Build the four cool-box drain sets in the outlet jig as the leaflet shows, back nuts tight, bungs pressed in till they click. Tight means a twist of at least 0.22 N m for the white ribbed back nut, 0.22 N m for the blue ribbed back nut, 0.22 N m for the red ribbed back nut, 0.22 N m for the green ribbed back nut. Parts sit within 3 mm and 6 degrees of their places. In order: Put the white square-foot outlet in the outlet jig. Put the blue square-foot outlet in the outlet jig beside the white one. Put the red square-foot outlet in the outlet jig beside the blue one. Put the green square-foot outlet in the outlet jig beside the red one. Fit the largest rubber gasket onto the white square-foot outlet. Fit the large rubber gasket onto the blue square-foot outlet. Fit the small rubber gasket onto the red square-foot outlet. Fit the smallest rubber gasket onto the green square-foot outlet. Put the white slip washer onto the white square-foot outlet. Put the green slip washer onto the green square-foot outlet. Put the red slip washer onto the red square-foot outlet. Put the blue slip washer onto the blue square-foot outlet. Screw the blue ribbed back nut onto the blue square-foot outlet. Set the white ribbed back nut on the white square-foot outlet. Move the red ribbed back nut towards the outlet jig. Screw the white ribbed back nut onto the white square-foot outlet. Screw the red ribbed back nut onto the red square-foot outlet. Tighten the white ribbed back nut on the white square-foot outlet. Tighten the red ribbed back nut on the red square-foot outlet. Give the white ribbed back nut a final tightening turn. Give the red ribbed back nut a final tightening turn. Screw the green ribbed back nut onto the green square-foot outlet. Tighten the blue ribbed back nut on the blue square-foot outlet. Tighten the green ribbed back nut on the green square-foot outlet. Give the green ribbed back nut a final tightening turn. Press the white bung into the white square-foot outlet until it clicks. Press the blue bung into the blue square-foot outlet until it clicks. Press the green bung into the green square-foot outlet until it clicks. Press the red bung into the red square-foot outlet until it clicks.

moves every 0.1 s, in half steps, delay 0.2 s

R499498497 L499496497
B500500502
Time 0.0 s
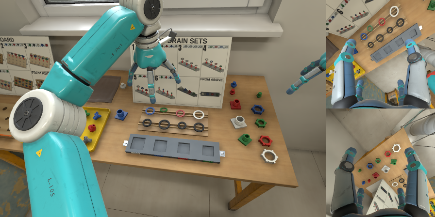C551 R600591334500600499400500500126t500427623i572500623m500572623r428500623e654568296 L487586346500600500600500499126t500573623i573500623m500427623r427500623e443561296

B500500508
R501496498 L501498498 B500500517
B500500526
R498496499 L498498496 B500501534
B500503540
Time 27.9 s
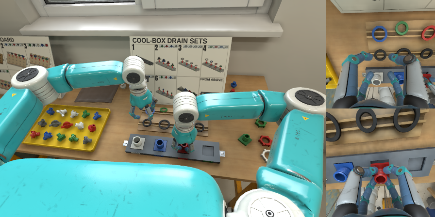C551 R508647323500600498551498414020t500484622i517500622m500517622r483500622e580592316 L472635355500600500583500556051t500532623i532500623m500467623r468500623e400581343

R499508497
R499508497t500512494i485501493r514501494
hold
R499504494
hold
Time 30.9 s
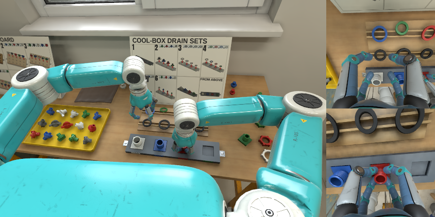C551 R508650323499600503552503415020t500483622i517500622m500517622r483500622e581593316 L472635355500600500583500556055t500535623i534500623m500466623r466500623e400581343

R499482497t500497500i503500500m500503500r497500500
R499468497t500496500i504500500m500504500r496500500 L504498498
R501454498t500490501i511500501m500510501r490500501e502466504 L526506493
R506450499t500491501m500510501r490500501 L549518487
R528460501t500493501 L566528483
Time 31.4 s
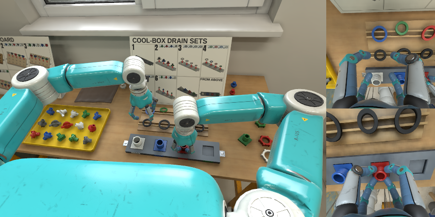C551 R508646323500600502553502415029t500478622i521500622m500521622r479500622e581589316 L473635355500600500583500556061t500537623i537500623m500463623r463500623e402581343

R556474506i504500500 L570534481500498500500
R586488508500502500500t500498500m500502500r498500500 L557534482
R603498510 L536530488
R612502511498502499500r499500500 L516518494
R617502514
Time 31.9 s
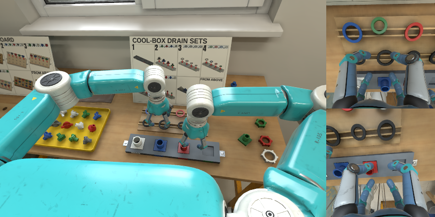C551 R523639325499600502552502414047t500470623i530500623m500530623r470500623e595582303 L489644350500600499582500557061t500537623i537500623m500463623r463500623e418586340

R619502515498502499500 L501498498
R617502514
R607504512498502499500
R593508511
R568512509500502500500
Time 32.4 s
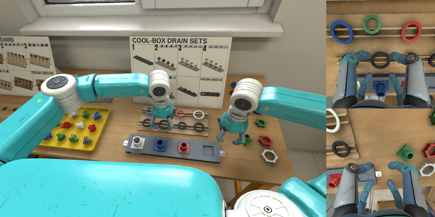C551 R555640329500600501550501414047t500469623i531500623m500530623r469500623e609575279 L490646350500600500582500557061t500537623i537500623m500463623r463500623e418587340

R547514505
R523510501
hold
hold
hold
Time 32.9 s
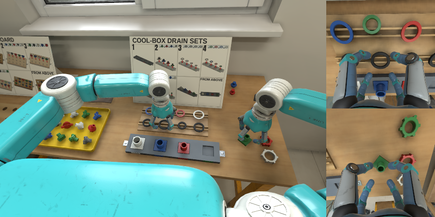C551 R569644330500600500549500413047t500469623i531500623m500530623r469500623e610574273 L490646350500600500582500557061t500537623i537500623m500463623r463500623e418587340

hold
hold
R500494500
hold
R498496499
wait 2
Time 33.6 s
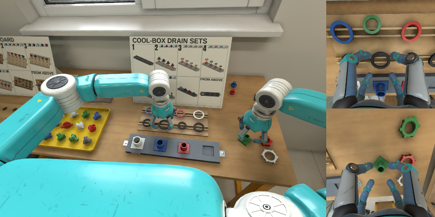C551 R569644330500600500549500413047t500469623i531500623m500530623r469500623e610574273 L490646350500600500582500557061t500537623i537500623m500463623r463500623e418587340

R502512501t500504500i496500500m500497500r504500500e498502506 L500514500502498501500
R503528502t500505500i495500500m500496500r505500500e499510509 L501530503
R503534502t500505500r505500500e497514508 L501524503
R503532499t500501500i499500500m500499500r502500500
R498516499t500505498i493500498m500493498r507500498
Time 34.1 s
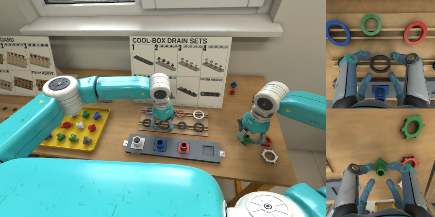C551 R569649331500600500549500413040t500474623i527500623m500527623r473500623e610575274 L491651351500600500582500558061t500537623i537500623m500463623r463500623e419589339

Rt500501500i498500500m500498500r501500500
Rt500504499i495500498m500496499r505500498
Rt500507498i490500496m500491497r510500496 L499498497
Rt500503501i498500501m500498501r502500501
Rt500507501i494500502m500492502r506500502
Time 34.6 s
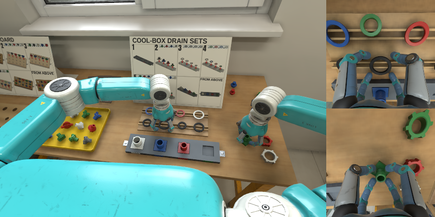C551 R569652331500600500549500413030t500478622i521500621m500522621r479500621e610576275 L490651351500600500582500558061t500537623i537500623m500463623r463500623e419590339

Rt500500501i500500501m500499501r500500501
R501498498500498500500t500501501i500500501m500499501r501500501
Rt500501499i499500499m500498499r502500499
Rt500507497i491500496m500491496r509500496
R500492500t500503500i498500500m500497500r502500500
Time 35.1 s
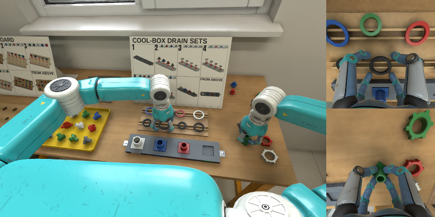C551 R569652331500600500550500413022t500482623i518500623m500518623r483500623e610576275 L490651351500600500582500558061t500537623i537500623m500463623r463500623e419590339

R498472499500496500500t500502499i497500499m500497499r503500499
R491452496500488500500t500507497i491500496m500490496r510500496
R464440486500472500500t500512493i483500491m500482490r517500490
R433442475500458500500i483500491
R404460468500448500500r516500491
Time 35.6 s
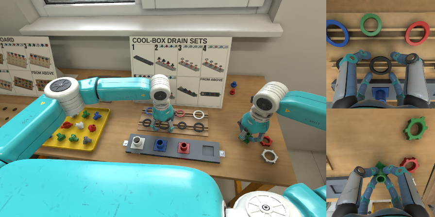C551 R566644330500600500559500419017t500485622i515500622m500515622r485500622e610574274 L490651351500600500582500558061t500537623i537500623m500463623r463500623e419590339

R388482463500444500500
R390496464500448500500
R402500467500452500500e460526579
R424508474500462500500
R447514482500474500500
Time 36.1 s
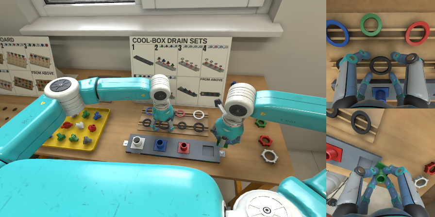C551 R538639321500600500590500457016t500485622i515500622m500515622r486500621e603579291 L490651351500600500582500558061t500537623i537500623m500463623r463500623e419590339

R473510490500486500500
hold
hold
hold
hold
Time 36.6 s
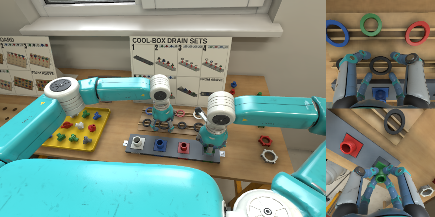C551 R531642319500600500595500468016t500485622i515500622m500515622r486500621e600582297 L490651350500600500582500558061t500537623i537500623m500463623r463500623e419590339

hold
R501496498
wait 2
R500516500500508500500
R499532502501514498500
R497528501503510499500
R498516499
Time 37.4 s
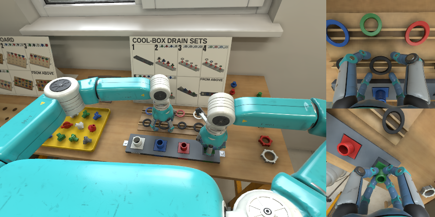C551 R531646319500600500593500463016t500485622i515500622m500515622r486500621e599585298 L490651351500600500582500558061t500537623i537500623m500463623r463500623e419590339

R499510497
R501508498
R500506500
R498506499
hold
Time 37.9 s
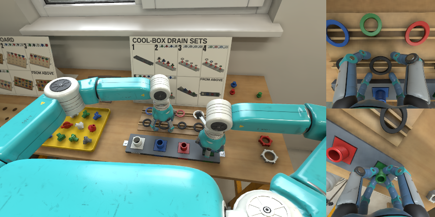C551 R531650319500600501592500462016t500485622i515500622m500514622r486500621e599587298 L490651351500600500582500558061t500537623i537500623m500463623r463500623e419590339

R499498497
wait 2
Rt500505498i491500496m500491496r508500497 Lt500492500i492500500m500507500r508500500
R499496497500498500500t500501500i499500500m500499500r501500500 L500496500500498500500t500499500i498500500m500502500r502500500
Rt500499500i501500500m500501500r499500500 Lt500495499i492500499m500508499r508500499
R498494499t500497500i503500500m500503500r497500500 Lt500496500i496500500m500504500r504500500
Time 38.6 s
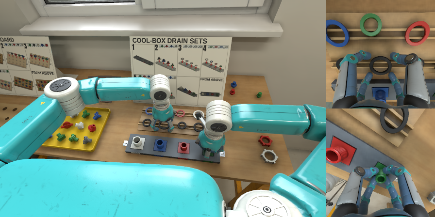C551 R531650319500600501593500463017t500485622i516500622m500515622r485500622e599587298 L490651351500600500581500558053t500533623i533500623m500466623r467500623e419590339

R500482500t500496499i503500499m500503499r496500499 L499496497t500496501m500504501
R501468498t500491500i509500500m500509500r491500500 Lt500497501i497500501m500503501r503500501
R499454497t500483501i517500501m500517501r483500501 Lt500497501i497500501m500504501r503500501
R499448502500502500500m500516501r484500501 L499494497t500498499i496500499m500504499r504500499
R496462521498514499500r488500501 L498478496t500495498i492500497m500507497r508500497
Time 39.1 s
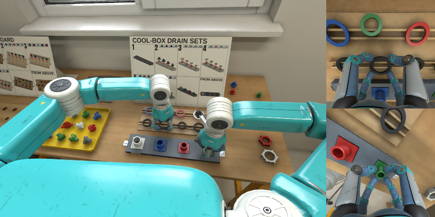C551 R531644319500600501593500463036t500475622i525500622m500524622r477500622e600584297 L490651351500600500581500558045t500529623i529500623m500470623r471500623e419590339

R492482545500530500500t500496500m500506500 L494458494m500507497
R485498567499542502500 L476448482
R483510577499548502500i501500500 L455448463
R484516576500546500500e466512538 L432460446
R487518568500542500500e470512531 L420474436
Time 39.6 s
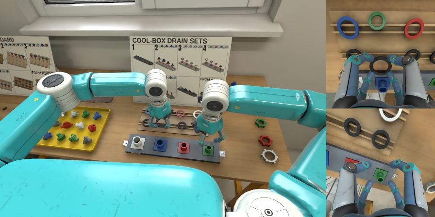C551 R528641333500600500578500437057t500465623i535500623m500535623r465500623e594585304 L485641346500600501581500558043t500528623i528500623m500471623r472500623e412585341

R489520550502534501500 L420484436499500502500
R495524530502524501500 L429496444
R497512515502514501500 L447504456
L465510470
L482508484
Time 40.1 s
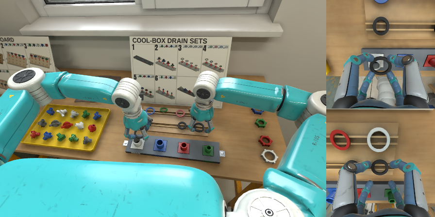C551 R526647345500600500558500418058t500464623i535500623m500536623r465500623e589588310 L465639332500600501581500558043t500528623i528500623m500472623r472500623e394583343

hold
hold
hold
R501508498 L501506498
R500520500 L503516499
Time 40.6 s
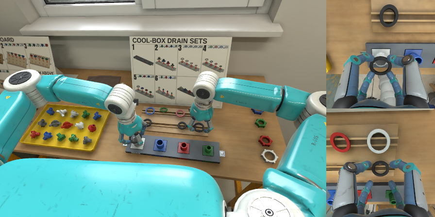C551 R526647345500600500557500418058t500464623i535500623m500536623r465500623e589588310 L463640330499600500581500558043t500528623i528500623m500472623r472500623e392583343

R500522500 L501516498
R500516500 L500512500
R500506500501500498500 L501510498
L501510498
L498512499
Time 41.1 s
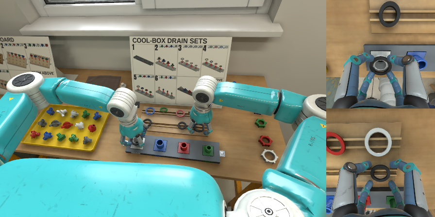C551 R526652346500600500558500418058t500464623i535500623m500536623r465500623e588591310 L464645330499600500581500558043t500528623i528500623m500472623r472500623e392586343

L498512499
L499514497
L499514497
L501506498
hold
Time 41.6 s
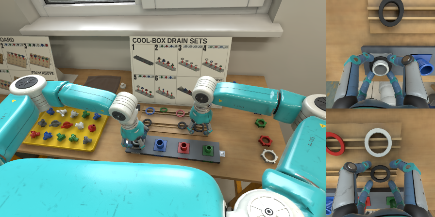C551 R526652346500600500558500418058t500464623i535500623m500536623r465500623e588591310 L463649330499600500581500558043t500528623i528500623m500472623r472500623e392589342

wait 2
Rt500508500i492500500m500492500r508500500 Lt500498499i497500499m500503499r503500499
R499498497500498500500t500502500i497500500m500497500r503500500 L498496499500498500500t500501500i499500500m500501500r501500500
Rt500506499i491500498m500491498r509500498 Lt500501500i501500500m500499500r499500500
Rt500505500i495500500m500495500r505500500 L499494497t500503500i503500500m500497500r497500500
R500496500t500504500 L501482498t500504500i504500500m500496500r496500500
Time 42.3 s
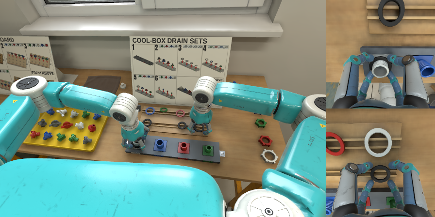C551 R526652345500600500558500419049t500469623i531500623m500531623r469500623e588591310 L463649330499600500581500559045t500530623i529500623m500471623r471500623e392589342

Rt500504501i497500501m500497501r503500501 L501466498t500507500i507500500m500493500r493500500
Rt500501500i498500500m500498500r502500500 L501452498
R499494497t500504498i493500497m500493497r507500497 L496446502
R499478497t500505498i492500497r508500497 L481448519
R493460496 L460456539i501500500m500499500r499500500
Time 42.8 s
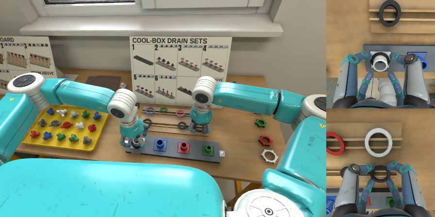C551 R526652346500600500558500419041t500472624i527500623m500527623r473500623e588591310 L463642330499600500581500559059t500537623i536500623m500464623r464500623e392584343

R475446486 L438470562i501500500r499500500
R453444477 L420480582
R428456465 L412486591m500499500
R408470454501500498500 L409490591
R400482452 L415492586
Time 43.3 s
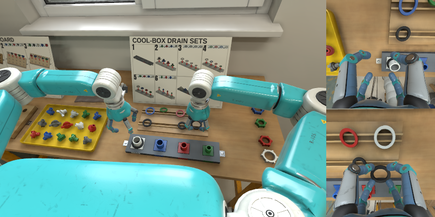C551 R518641342500600500558500419040t500473623i526500623m500526622r473500623e583586315 L449634346499600500581500559061t500537623i537500623m500463623r463500623e374579340

R400488452 L425496575
R412494455 L443506558
R425498461502500501500 L460512539
R442506472 L481508519
R460510481 L495500504501500498500
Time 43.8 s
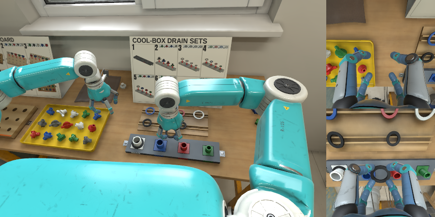C551 R493638330501600501558500419040t500473623i526500623m500526622r473500623e563588326 L429634367500600500581501559061t500537623i537500623m500462623r463500623e363580336

R480508490
R494502494
R499498497
hold
R500498500
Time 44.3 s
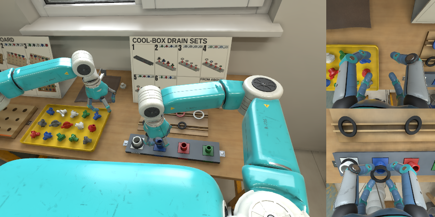C551 R486640327501600502558501419040t500473623i526500623m500526622r473500623e557589328 L428635368500600500581500559061t500537623i537500623m500462623r463500623e363580335

R501510498502500501500m500495499
R501522498
R499522497503500499500
R499516497
R499512497
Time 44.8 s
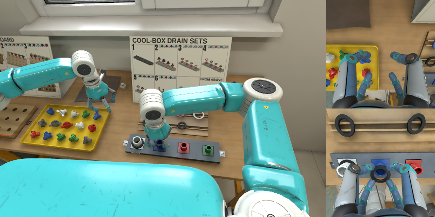C551 R486644327500600503558502419040t500473623i526500623m500526622r473500623e558592328 L428635368500600500581500559061t500537623i537500623m500462623r463500623e363580335

R501510498
R500512500
R500514500
R499514497
R499514497
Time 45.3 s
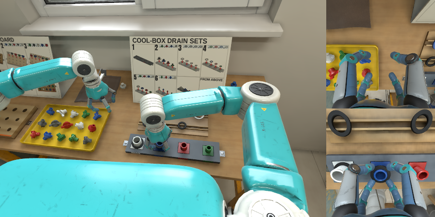C551 R486648327501600503558502419040t500473623i526500623m500526622r473500623e558594327 L428635368500600500581500559061t500537623i537500623m500462623r463500623e363580335

hold
hold
R500498500
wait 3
R501496498500498500500t500502499i496500499m500497499r504500499
Rt500501500i499500500m500499500r501500500
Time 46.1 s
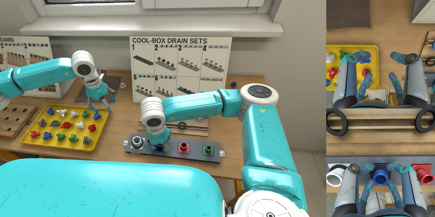C551 R486650327501600503558502419040t500473623i526500623m500526622r473500623e558595327 L428635368500600500581500559061t500537623i537500623m500462623r463500623e363580335

Rt500498500i502500500m500502500r498500500
R499494497t500497500i503500500m500503500r497500500
R499482497t500496500i504500500m500504500r496500500
R499468497t500494500i506500500m500506500r494500500
R499454497t500495500i506500500m500506500r494500500
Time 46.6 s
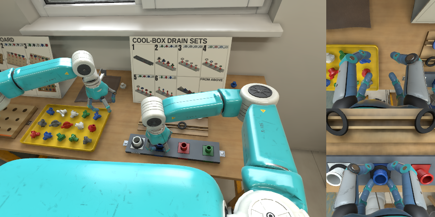C551 R486650327500600503559502419044t500471623i529500623m500528623r471500623e558595327 L428635368500600500581500559061t500537623i537500623m500462623r463500623e363580335

R497448501t500496500
R487460523
R476480549497500501500
R462500569497502501500i501500500
R455510580497502501500
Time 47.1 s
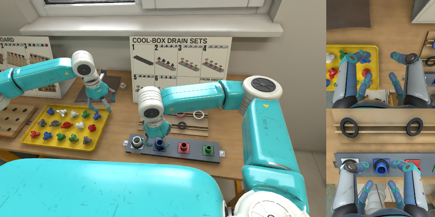C551 R484640330500600503559502419057t500465623i535500623m500535623r465500623e555589329 L428635368500600500581500559061t500537623i537500623m500462623r463500623e363580335

R455516583
R462520573
R472522554500502500500
R480520535
R489512517
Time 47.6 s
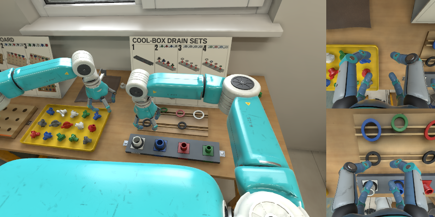C551 R473644351500600500558500419057t500464623i536500623m500535623r465500623e542590331 L428635368500600500581500559061t500537623i537500623m500462623r463500623e363580335

hold
hold
hold
R500510500499500502500
R500522500t500504499i494500499m500495499r506500499
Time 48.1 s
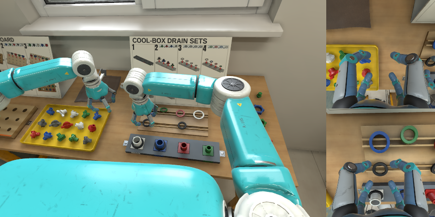C551 R471647354500600500557500418057t500464623i536500623m500535623r465500623e540591331 L428635368500600500581500559061t500537623i537500623m500462623r463500623e363580335

R499522497t500502500i498500500m500499500r502500500
R499516497t500503499i495500499m500496499r505500499
R499508497t500500501i501500501m500501501r499500501
hold
hold
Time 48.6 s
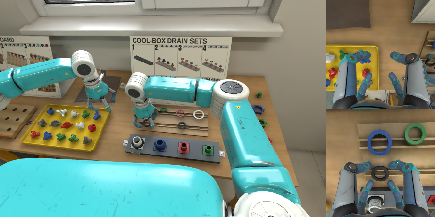C551 R471652354500600500557500418051t500467623i532500622m500532622r468500622e540594331 L428635368500600500581500559061t500537623i537500623m500462623r463500623e363580335

Ri501500500r499500500
Rt500505500i495500500m500496500r505500500
R500498500t500506500i489500500m500489500r511500500
R500498500500498500500t500506500i492500500r505500500
Rt500506500i494500500m500495500r506500500
Rt500503499i497500499m500498499r503500499
Rt500505498i493500497m500494497r508500497
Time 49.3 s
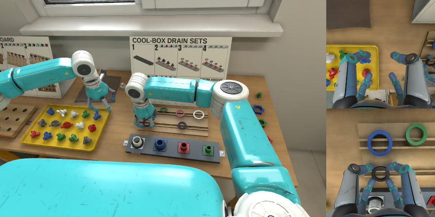C551 R471652354500600500558500419038t500473624i526500624m500525623r474500623e539594331 L428635368500600500581500559061t500537623i537500623m500462623r463500623e363580335

R499498497t500505498i491500497m500491497r509500497
Rt500505498m500492497
R501494498m500493498
R502476497
R507456493
R524446478
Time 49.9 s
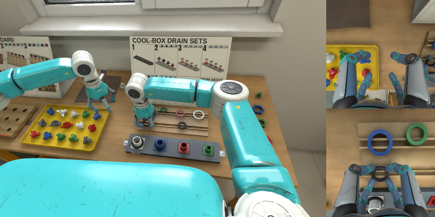C551 R471652354500600500558500419036t500475623i524500623m500524622r475500623e540593331 L428635368500600500581500559061t500537623i537500623m500462623r463500623e363580335

R548446460
R569458442
R585476429
R591486423500500500500
R591490423
